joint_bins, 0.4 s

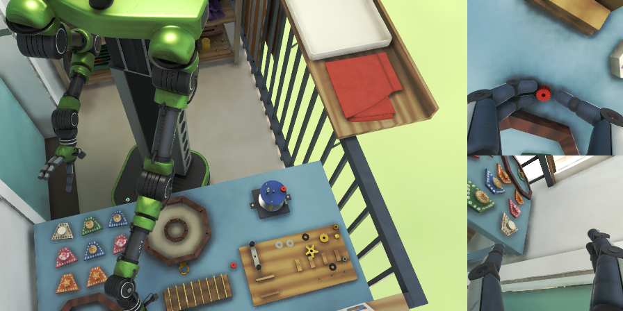R joints -10 -45 138 7 -49 12, 392 -169 153, 99 7 -15, 16 -26 95, 126, tips 0 -75 146, 12 74 147, -12 74 147. L joints -1 40 42 -35 -60 -118, 733 267 3, 0 0 -100, 65 76 0, 24, tips 0 21 130, 12 -20 131, -12 -20 131. Torso joints 683. Base. Camera 851 584 1674, -44 -9 -89, -27 96 3

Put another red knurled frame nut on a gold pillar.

128 128 128 128 128 128 255 128 128 128 128 128 128 128 128 128 128 128 128 128 128 128 32 128 124 128 128 132 128 128 132 128 128 128 128 128
